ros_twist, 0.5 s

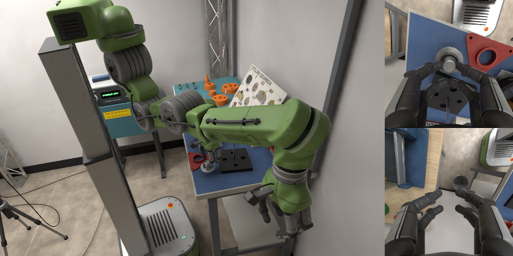R 262 -716 279, 0 0 -100, 0 100 0, 25, tips 18 -20 146, 18 21 146, -18 21 146, -18 -20 147. L 313 -243 61, 0 0 -100, -4 100 0, 18, tips 18 18 146, 18 -17 146, -18 -6 142, -18 6 142. Base. Camera 9 -951 759, 27 79 -56, 92 -38 -11

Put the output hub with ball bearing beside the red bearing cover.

right_twist: {linear: {x: 0.000, y: 0.000, z: 0.000}, angular: {x: 0.00, y: 0.00, z: 0.00}}
right_gripper: {position: 0.025}
right_thumb: {thumb_x: 0.000, thumb_y: 0.000, thumb_z: 0.000}
right_index: {index_x: 0.000, index_y: 0.000, index_z: 0.000}
right_middle: {middle_x: 0.000, middle_y: 0.000, middle_z: 0.000}
right_ring: {ring_x: 0.000, ring_y: 0.000, ring_z: 0.000}
left_twist: {linear: {x: 0.001, y: -0.001, z: 0.000}, angular: {x: 0.00, y: 0.00, z: 0.00}}
left_gripper: {position: 0.023}
left_thumb: {thumb_x: 0.000, thumb_y: 0.032, thumb_z: 0.011}
left_index: {index_x: 0.000, index_y: -0.043, index_z: 0.015}
left_middle: {middle_x: 0.000, middle_y: -0.021, middle_z: 0.009}
left_ring: {ring_x: 0.000, ring_y: 0.022, ring_z: 0.008}
cmd_vel: {linear: {x: 0.000, y: 0.000}, angular: {z: 0.000}}
